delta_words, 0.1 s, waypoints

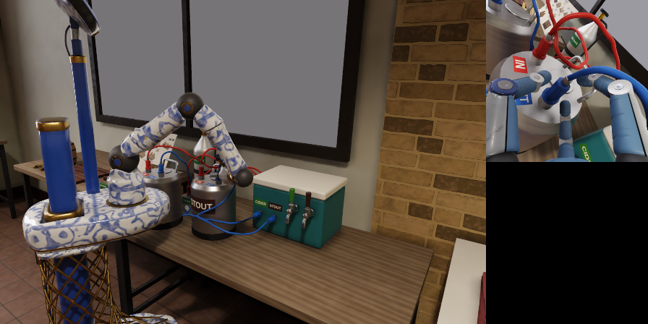R -94 439 1439, -40 18 90, 91 -8 42, 46, tips 0 -33 146, 21 12 145, -32 15 147. Base. Camera 752, 0 26 96, 100 -1 0

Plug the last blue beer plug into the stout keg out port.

R right 20 up 20 near 40 tipaway 0 open 3t500502500i510508501m507500500 B500500500
